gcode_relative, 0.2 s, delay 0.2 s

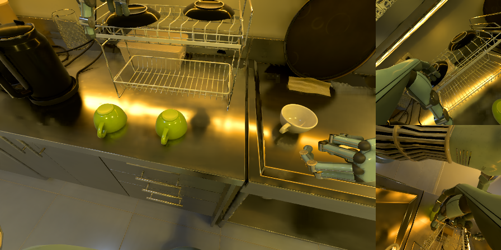R 403 -229 127, 76 38 -53, -56 80 -22, 27, tips 16 67 126, 26 111 127, 7 111 127, -9 63 72, -20 61 62. L 494 270 328, 0 0 -100, -100 0 0, 108, tips 16 -23 126, 25 -155 127, 6 -155 127, -11 -156 122, -28 -156 103. Camera 133 17 458, 63 14 -76, 22 -98 0

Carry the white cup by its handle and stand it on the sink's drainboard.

M2
